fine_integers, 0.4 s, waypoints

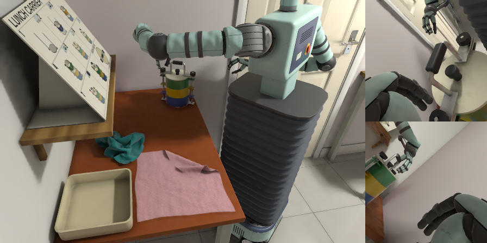R 302 -173 120, 59 41 -70, 58 39 72, 22, tips 13 22 105, 18 56 106, 4 56 105. L 508 171 206, 0 0 -100, 16 99 0, 33, tips 13 -16 105, 18 -62 105, 4 -62 106. Base. Camera -336 1055 753, 51 -63 -59, -77 -63 1
30241,-17316,11994,12157,23023,9803,2164,1264,2194,10464,1761,5616,10552,361,5619,10527,50819,17098,20645,-2586,-31306,18,3307,1272,-1649,10453,1793,-6194,10480,357,-6237,10554,0,0,0

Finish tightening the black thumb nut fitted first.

30224,-17314,11977,12164,23021,9813,2147,1249,2205,10463,1676,5617,10487,362,5593,10478,50857,17035,26407,-2601,-31290,21,3313,1250,-1627,10452,1790,-6202,10478,361,-6219,10550,0,0,0
